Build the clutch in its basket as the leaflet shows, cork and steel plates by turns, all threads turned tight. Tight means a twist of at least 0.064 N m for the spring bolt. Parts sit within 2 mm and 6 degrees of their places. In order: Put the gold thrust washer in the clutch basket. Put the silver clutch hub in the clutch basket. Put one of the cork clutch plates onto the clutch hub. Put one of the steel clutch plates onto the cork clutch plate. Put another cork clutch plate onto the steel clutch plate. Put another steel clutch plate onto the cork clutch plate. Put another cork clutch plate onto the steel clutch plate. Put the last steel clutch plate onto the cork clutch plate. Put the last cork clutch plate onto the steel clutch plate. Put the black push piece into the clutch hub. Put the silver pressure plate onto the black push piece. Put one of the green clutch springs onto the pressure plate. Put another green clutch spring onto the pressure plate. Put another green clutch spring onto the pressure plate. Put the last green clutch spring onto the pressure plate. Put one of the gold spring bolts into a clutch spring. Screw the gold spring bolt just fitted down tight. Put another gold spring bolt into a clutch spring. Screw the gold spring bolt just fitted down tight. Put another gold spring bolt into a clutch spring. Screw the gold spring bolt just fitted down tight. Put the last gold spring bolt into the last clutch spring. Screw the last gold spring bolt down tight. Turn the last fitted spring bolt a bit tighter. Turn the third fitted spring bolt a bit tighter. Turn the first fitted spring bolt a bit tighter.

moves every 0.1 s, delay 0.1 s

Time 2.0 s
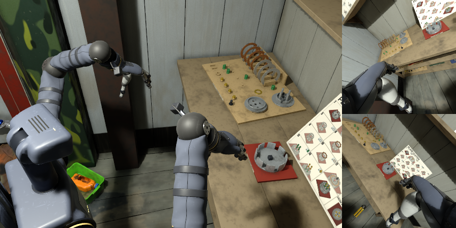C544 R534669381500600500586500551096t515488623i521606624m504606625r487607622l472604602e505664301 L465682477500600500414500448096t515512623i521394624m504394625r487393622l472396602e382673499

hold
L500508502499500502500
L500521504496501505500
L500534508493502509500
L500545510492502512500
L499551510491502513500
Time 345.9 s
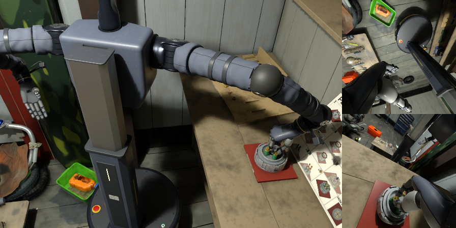C544 R601725436500600500403500525000t514535625i517557626m507544564r490541557l478541551e567630421 L355722496560509421510401496096t515512623i521394624m504394625r487393622l472396602e316634479

R501500499500553499500e476499476
R500500500500554499500r500502499
R500501499500554499500
R500500499500553500500e465490476
R500500499500541500500
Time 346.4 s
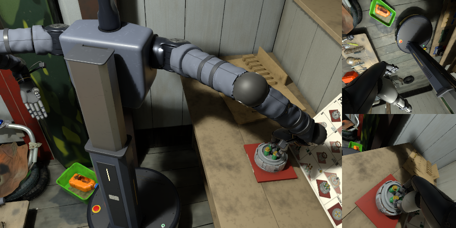C544 R601726436500600499472501596001t515536624i517557626m507545562r490543555l478542551e554628409 L355722496560509421510401496096t515512623i521394624m504394625r487393622l472396602e316634479

R500500499500519499500
R500500499500504499500
hold
hold
R500500500t502506498i500494498
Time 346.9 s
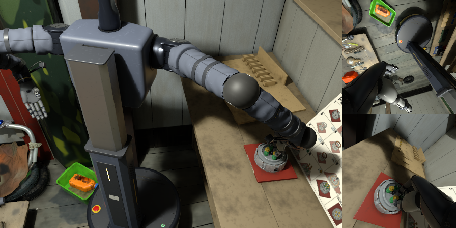C544 R601726436500600500499500600001t515536624i517558626m507545562r490543555l478542551e547626404 L355722496560509421510401496096t515512623i521394624m504394625r487393622l472396602e316634479

R500500500500495499500t499500500i500499500
R500500500500478500500t500498500i500501500
R500501500499461500500t500497500i500502500
R500501500499453500500t500496500i500503500
R500501500500452500500t500496500i500504499m500500502r500499502l500499501
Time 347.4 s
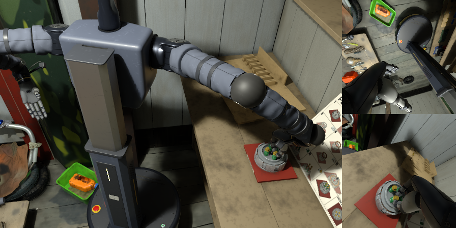C544 R601726436501600500459501591005t515533625i516561626m507545562r490543555l478542551e553628408 L355722496560509421510401496096t515512623i521394624m504394625r487393622l472396602e316634479

R500500500500452501500i499504499m500499507r500498506l500500503e525506522
R500499500499452501500m500499505r500499504l500499504
R500500500499452500500i499500500m500499507r500497504l501497504
R500501501500452500500m500500505r500498504l501498505e513498516
R499500501500452500500m500500505
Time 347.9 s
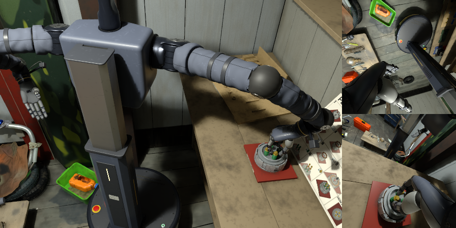C544 R601726435501600500402500521009t515530625i515565625m507543570r490540561l478539556e566630420 L355722496560509421510401496096t515512623i521394624m504394625r487393622l472396602e316634479

R499500500499453500500r500500502l500500502
R500500499499453500500r500500502l500500501e504492507
R500500500500452500500l500500501
R500500500500452500500r500501501
R500500500499453500500r500501501e496488499
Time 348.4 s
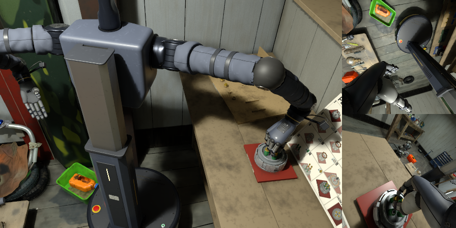C544 R601726435500600501431500428009t515530625i515564625m507543574r490540565l478539559e569624425 L355722496560509421510401497096t515512623i521394624m504394625r487393622l472396602e316634479

R500499500499453499500
R501499500500453499500e491485495
R500500500500453500500
R500500500500456500500e489485494
R500500500500473500500
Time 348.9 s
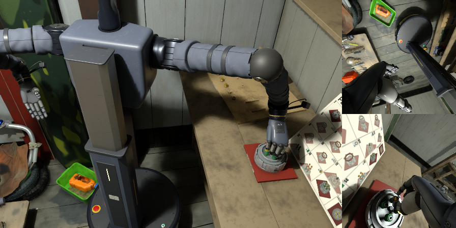C544 R601726435499600500514500401009t515530625i515564625m507543574r490540566l478539560e564616422 L355722496560509421510401496096t515512623i521394624m504394625r487393622l472396602e316634479

R500500500500491499500
hold
hold
hold
hold
R500500500500502500500t500506500i500496500
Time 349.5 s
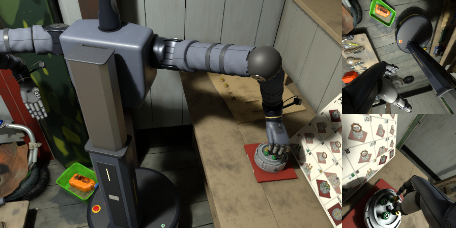C544 R601726435500600500522500402009t515530625i515564625m507543574r490540566l478539560e563615422 L355722496560509421510401496096t515512623i521394624m504394625r487393622l472396602e316634479

R500500500500504500500
R500500500500504500500t500506500i501495500
R500500500500504500500t500500499i501495500
R500500500500504500500i500495500
R500501500500507500500t500505499i500498499
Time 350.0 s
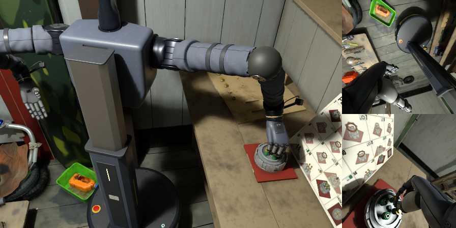C544 R601726435500600500516500401003t515533625i516559626m507543574r490540566l478539560e564616422 L355722496560509421510401496096t515512623i521394624m504394625r487393622l472396602e316634479

R500501500500525500500t501510498i501495498m500500499r500500498l500500499
R500500500500544500500t501511498i501495498m500500497r500500497l501500497e510516505
R501501500500551501500i501494498r500500497
R500501499500553501500t502511497i501492497m500500497r500500497l501501497e508518503
R500500499500553500500t503511497i501491497m500500497r500500497
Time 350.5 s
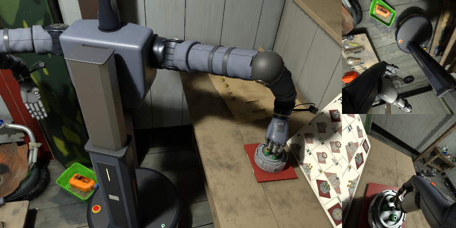C544 R601726436500600500451500413000t513535624i516558625m507544571r490540563l479539557e568623424 L355722496560509421510401497096t515512623i521394624m504394625r487393622l472396602e316634479

R500501499500553500500t504512496i502490496m500500497r500500497l500500498
R500501500500553500500m500500497r500500497l500500498e500511497
R500500500501553500500
R500500499501553500500i501490497m500500497r500501497l500501498e493510488
R500500499500553500500
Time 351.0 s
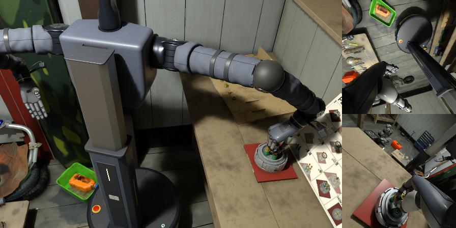C544 R601726436500600500400500497000t514536624i517558625m507544567r490540559l479540554e568629422 L355722496560509421510401497096t515512623i521394624m504394625r487393622l472396602e316634479

R500500499500553500500m500500497l500501498
R500500499500553500500m500501498r499501499e478501477
R500500499501553499500
R500501499501553499500
R500500499500553500500m500500499r500502499l500501499
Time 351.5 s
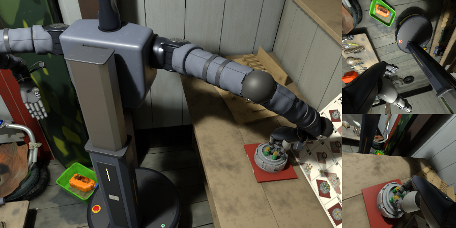C544 R601726436500600500445500583000t515536624i516558625m507545563r490542557l478541551e556629410 L355722496560509421510401496096t515512623i521394624m504394625r487393622l472396602e316634479

R500500499500549500500e467489479
R500500499500530499500
R500500499500511499500
hold
R500500500
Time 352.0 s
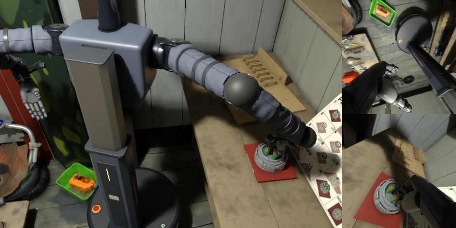C544 R601726436500600500500500600000t515536624i516558625m507545563r490543556l478542550e547626405 L355722496560509421510401496096t515512623i521394624m504394625r487393622l472396602e316634479

R500500500500499500500t502508497i501492497
Rt500503499i500497499
R500500500500495500500t500499500i500501500
R500500500500478500500t500498500i500502500
R500500500500461500500t500497500i500503500
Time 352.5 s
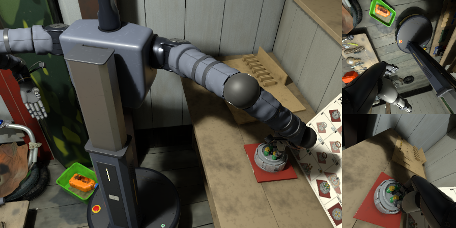C544 R601726436500600500496500600002t515535624i516559625m507545563r490543556l478542550e548626405 L355722496560509421510401496096t515512623i521394624m504394625r487393622l472396602e316634479

R500501500500453500500t500496500i500503500
R500501500500452500500i500503500e527510520
R500500500499452500500m500500502r500499502l500499501
R499500500499452500500i499501500m500499505r500498504l500499503
R499500500499452501500m500499506r500497505l501498506e519499521
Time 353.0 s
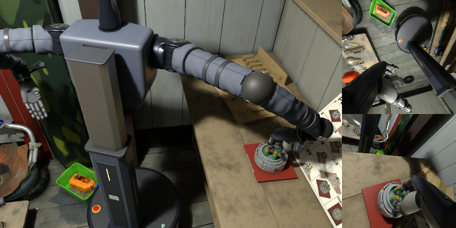C544 R601726435501600500417501556008t515531624i516564625m507544564r490543557l478542551e564630417 L355722496560509421510401496096t515512623i521394624m504394625r487393622l472396602e316634479

R500500501499452501500t500499500r500499506l501499504
R500500500499452500500m499498504
R500500500500452500500m499499504r500501503l500500502e507494510
R500500500500452500500r500500502
R499500500499452500500r500500502
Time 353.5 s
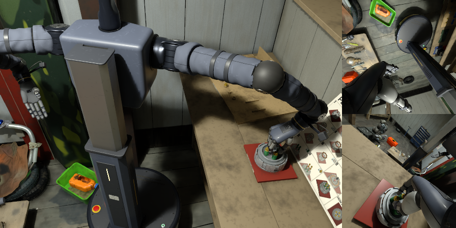C544 R601726435500600501406500467008t514530624i515564626m506542571r490541564l478540557e569627424 L355722496560509421510401496096t515512623i521394624m504394625r487393622l472396602e316634479

R500500500499453500500m500501502l500500501e498490501
R500500500500453500500r500499501l500500501
R500500500500453500500
R500499499500453499500m500501501e492485496
R501499500500452499500l501499501
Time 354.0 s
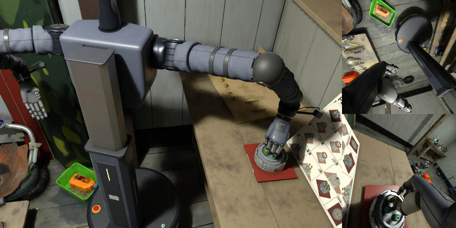C544 R601726435499600500461500408009t514530624i515564626m506543573r490540566l478540558e568621424 L355722496560509421510401496096t515512623i521394624m504394625r487393622l472396602e316634479

R500500500500456500500e489485494
R500500500500473500500
hold
R500500500
hold
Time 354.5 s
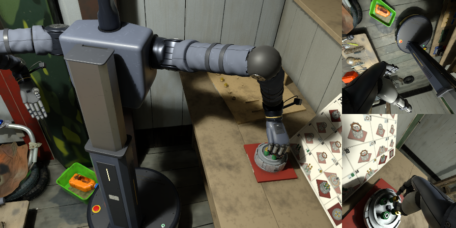C544 R601726435499600501522501402009t514530624i515564626m506544574r490540566l479539559e563615422 L355722496560509421510401496096t515512623i521394624m504394625r487393622l472396602e316634479

Rt501504500i501495500
hold
R500501499500502500500t500504500i500494500
Rt500504500i500494500
R501500500500502500500t500500499i500499500
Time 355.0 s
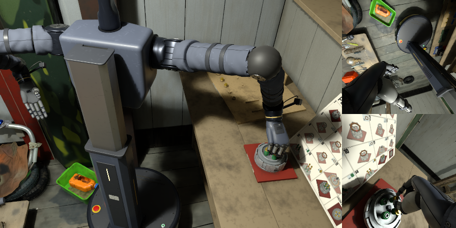C544 R601726435500600501520501402004t515533624i516559626m506544574r490540566l479539559e564616422 L355722496560509421510401496096t515512623i521394624m504394625r487393622l472396602e316634479

R500500500500503500500t501505498i501495498m500500499r500500499
R500501500500506500500t501507498i501493497m500500497r500500497l500500498
R500501500500524500500i501494498
R500500500500544500500t501509498i501494498m500500497r500500497l500500497e510517504
R500500500500552500500t501510498i501493498m500500497r500500497
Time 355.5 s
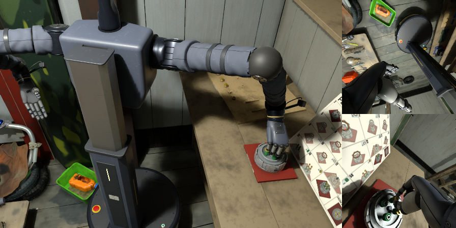C544 R601726435500600500501500400002t515533624i516556625m506544572r490540564l479539558e565617423 L355722496560509421510401496096t515512623i521394624m504394625r487393622l472396602e316634479

R500501500500553500500t502511497i501492497m500500497r500500497l501501498e509518504
R500501500500553501500t503512497i502490497m500500497r500500497l501501498
R500500500500553501500e504513501
R500500500500554500500m500500497r500501497l500500498
R500501500500554500500e497511493
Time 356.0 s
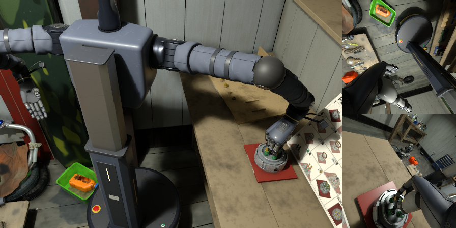C544 R601726436500600500411500455001t514535624i517557626m506544567r490540559l479540554e569627424 L355722496560509421510401496096t515512623i521394624m504394625r487393622l472396602e316634479

R501501499501553500500i501489496m500500497l500501498
R500501499501553499500
R500501499500553499500t504511496m500501498r499501499e484505480
R501501499500553500500
R501501499500554500500r500501499l500501499
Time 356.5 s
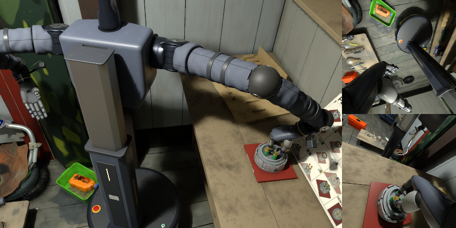C544 R601726436500600500416500554001t515535624i516557626m506545563r490541557l479541552e562630416 L355722496560509421510401496096t515512623i521394624m504394625r487393622l472396602e316634479

R501501499500554499500e469496473
R500500499500553499500
R500500498500550499500r499502499
R500500498500531499500
R500500499500510499500
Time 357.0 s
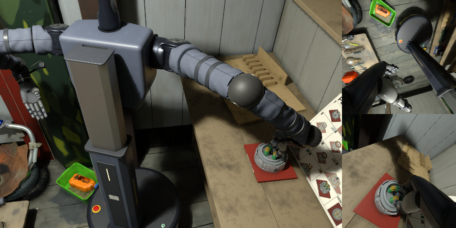C544 R601726436500600500496500600001t515535624i516557626m506545563r490543556l478542551e548626405 L355722496560509421510401496096t515512623i521394624m504394625r487393622l472396602e316634479

hold
hold
R500500499500499500500t501508498i501492497
R500500499500495500500t500503499i500497499
R500501499500478500500t500499500i500501500
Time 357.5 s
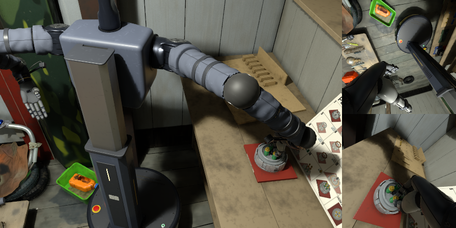C544 R601726436500600500498500600001t516535624i516558626m506545563r489543556l478542551e548626405 L355722496560509421510401496096t515512623i521394624m504394625r487393622l472396602e316634479

R500501500500461500500t500498500i500502500
R500501500499453500500t500496500i500502500e528510519
R500500500499452500500t500496500i500503500
R500500500500452500500
R499500500500452500500t500499500i500501499
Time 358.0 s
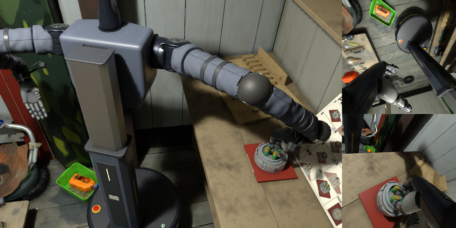C544 R601726436501600500435500576007t516531624i516562626m506545563r489543556l478542551e559630412 L355722496560509421510401496096t515512623i521394624m504394625r487393622l472396602e316634479

R499500500499452500500t500501500e518500519
R500500500499452500500t500501500i500501500m500498503r500498504l501498503
R500500500499453500500t499500500m500499504l500499503
R500500500499453500500i499501500m500499508r500498507l501498505e508494511
R500500500500452500500r500500504l500499503
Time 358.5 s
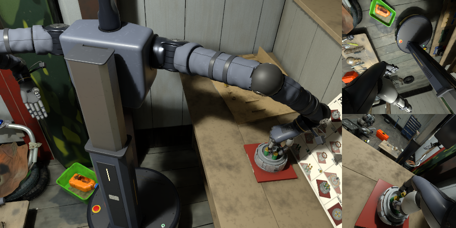C544 R601726435501600500400501494008t515531624i516564626m506544566r490541559l478541553e568629422 L355722496560509421510401496096t515512623i521394624m504394625r487393622l472396602e316634479

R500500501500452500500m500501504r500500504
R500500500499453500500t500499500m500500502l500500502e499490502
R500500500499453500500m500500502r500500502
R500500500500453500500r500500502e494487497
R500500500500453500500m500500502l501500501
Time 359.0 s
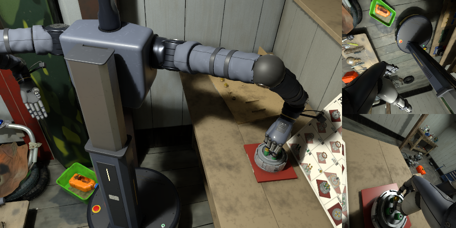C544 R601726435500600500445500416009t515530624i515564625m507543572r490541564l478540558e569623424 L355722496560509421510401496096t515512623i521394624m504394625r487393622l472396602e316634479

R500500500500452499500r500499501e490484495
R500499500500456499500l500500501
R500499500500473500500l500499501
hold
hold
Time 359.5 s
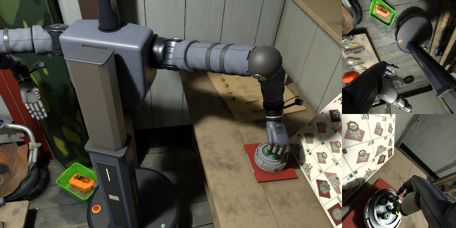C544 R601726435499600500521500402009t515530624i515564625m507543574r490540566l478539559e564615422 L355722496560509421510401496096t515512623i521394624m504394625r487393622l472396602e316634479

hold
R500500500
Rt500503500i500496500
R500500500500502499500t500504500
R500501500500504500500i500495500
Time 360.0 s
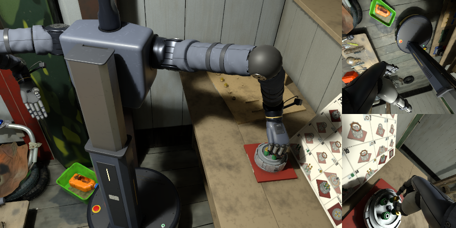C544 R601726435500600500521500402006t515531624i515562625m507543574r490540566l478539560e564615422 L355722496560509421510401496096t515512623i521394624m504394625r487393622l472396602e316634479

R500501500500505500500t500503500i500495500e501505499
R500500500500506500500t500498500i500495500
R500500500500506500500t501502499i501497498
R500500500500508500500t501507498i501494497m500500497r500501498l501501498
R501500500500525500500r500500497
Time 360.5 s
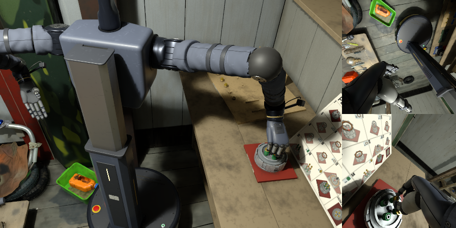C544 R601726435500600500510500401003t515533624i516557625m507543574r490540566l478539559e565617422 L355722496560509421510401496096t515512623i521394624m504394625r487393622l472396602e316634479

R501500500500543500500i501495499m500500497r500500497l501500497e510516505
R500500500500551500500t502508498i501494498m500500497r500500497l500500498
R500501500500553500500t503509498i501493498m500500497r500500497l500500498e508516504
R500500500500553500500t503510497i501491497m500500497r500500497l500500498
R500500500501553500500m500500497r500500497l501501498e503514499
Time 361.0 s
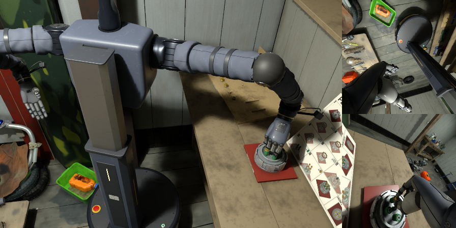C544 R601726435501600500432500427001t514534624i516557625m507544569r490540561l479539555e569625425 L355722496560509421510401496096t515512623i521394624m504394625r487393622l472396602e316634479

R501501500501553500500m500500497r500501497l501501498
R501500500500552500500m500500497r500501497l500501498e497511493
R501500500500552500500
R501500500501553500500m500501497r500501498l500501498
R501500499501553500500e482505479
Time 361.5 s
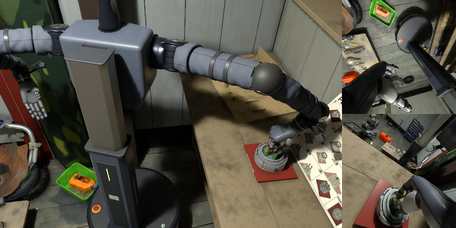C544 R601726436500600499402500518001t514535624i516557625m507544565r490541557l478541552e567630420 L355722496560509421510401496096t515512623i521394624m504394625r487393622l472396602e316634479

R501500499500553500500
R501500499500553499500r500501499
R500500499500553499500
R500500499501553499500e466493474
R501500499501549500500
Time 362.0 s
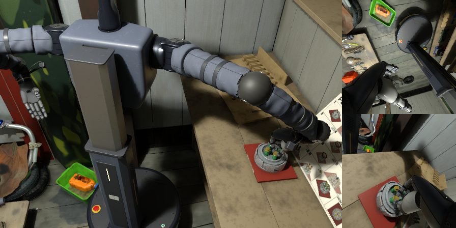C544 R601726436500600499463501593001t514535624i516557625m507545563r490542556l478542551e552628407 L355722496560509421510401496096t515512623i521394624m504394625r487393622l472396602e316634479

R500500498500531500500
hold
R501500499500502499500
hold
R500500499t502507498i501493498
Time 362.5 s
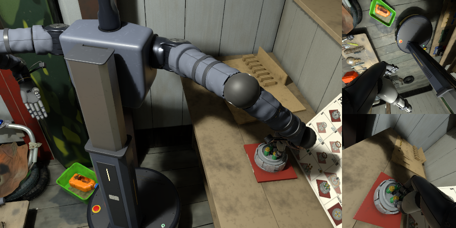C544 R601726436500600500499500600001t515535624i516557625m507545563r490542556l478542551e547626405 L355722496560509421510401497096t515512623i521394624m504394625r487393622l472396602e316634479

R500500499500499500500t500502499i500498499
R500500499500495500500t500499500i500501500
R500500500499478500500t500498500i500502500
R500500500499461500500t500497500i500502500
R500501500500453500500e529512519
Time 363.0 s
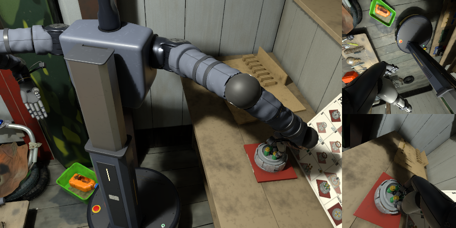C544 R601726436500600500484500599003t515534623i516560625m507545563r490542556l478542551e550627406 L355722496560509421510401496096t515512623i521394624m504394625r487393622l472396602e316634479

R500501500500452500500t500499500
R500500500499452501500
R500500500499452501500e523504522
R500500501500452500500i500500499
R500500500500452500500i500501500m500500502r500499502l500499501
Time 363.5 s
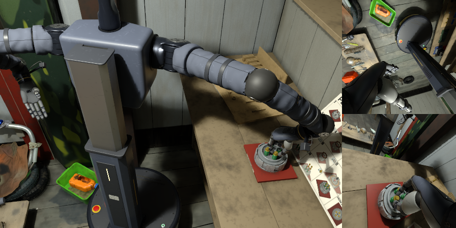C544 R601726435501600500408500539006t515532623i516561625m507545563r490542556l478542551e566630419 L355722496560509421510401496096t515512623i521394624m504394625r487393622l472396602e316634479

R499500500499453500500t500499500i499502500r500498503l500498502
R499500500499453500500l501498502e507494510
R500500500499452500500t500499501m500497504r500498503l501499505
R500500500500452500500t500499501i500501500m500498505r500500505
R500500500500453500500m499500504l500500503e498489501
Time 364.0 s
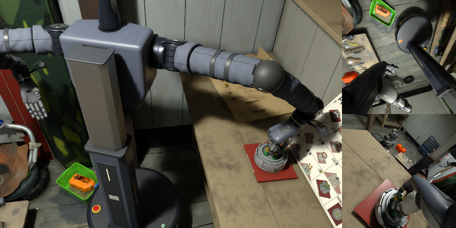C544 R601726435500600500414500450007t514531624i515563625m507543567r490540560l479539555e569626425 L355722496560509421510401496096t515512623i521394624m504394625r487393622l472396602e316634479

R500500500499453500500m499500503r500500502l500500502
R500500500499452500500r500500502l500500502e494488497
R500500500500453500500m500500502r500500502
R501500500500453499500m500500502l500500502e490484494
R501499500500456499500m500500502r500500502
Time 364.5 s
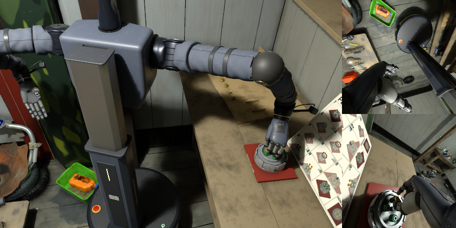C544 R601726435499600500479500402008t514530624i515564625m506542571r491540564l479539559e567620424 L355722496560509421510401496096t515512623i521394624m504394625r487393622l472396602e316634479

R500499500500473500500m500500502
R499500500500491500500m500501502
hold
hold
Rm500501501
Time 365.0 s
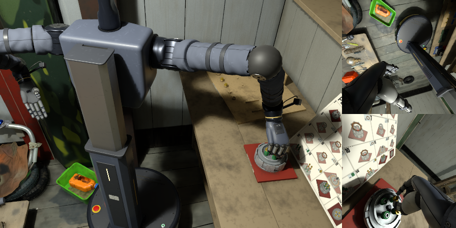C544 R601726435500600500522500402008t514530624i515564625m506543574r491540566l479539560e564615422 L355722496560509421510401496096t515512623i521394624m504394625r487393622l472396602e316634479

hold
R500500500500502500500t500505500i500496500
R501500500500504500500
R501500500500504500500t500505500i500496500
R500500499500505500500t501500500i501496500
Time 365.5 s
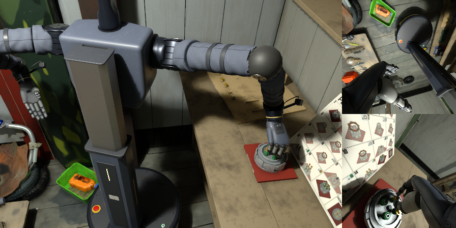C544 R601726435500600500518500402004t514533625i515561625m506544574r491540566l479539560e564616422 L355722496560509421510401496096t515512623i521394624m504394625r487393622l472396602e316634479

R500500499500505500500i501496500
R500501500500505500500i501495500
R501501500500516500500t501504499i500499500e504509501
R500500500500535500500t501509498i500496498m500500499r500500499l500500499
R500501500500548500500t501510497i500495497m500500497r500500497l500500497e510517505
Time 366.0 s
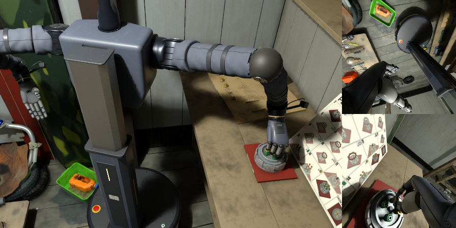C544 R601726435500600500486500401002t514533625i516557625m506544574r491540566l479539560e566619423 L355722496560509421510401496096t515512623i521394624m504394625r487393622l472396602e316634479

R501501500500552500500t502510498i501493498
R500500500500553500500t502510497i501492498m500500497r500500497l501500497e507516503
R500500499500553500500t503511497i502490497m500500497r500500497
R500501499501552501500t503512496i502489496m500500497l501501498e502514498
R500501500501552501500i502489496m500500497r500500497l500501498
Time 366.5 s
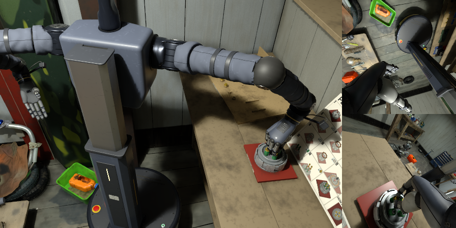C544 R601726435500600500413500450001t513535624i516557625m506544570r491540562l479539556e569626425 L355722496560509421510401496096t515512623i521394624m504394625r487393622l472396602e316634479

R500500500500553500500e495509491
R501500499500553500500m500500497r499500497l500500498
R501500499500552500500e486507482
R500500499500552499500m500500497r500501498l500501498
R500501499500552499500
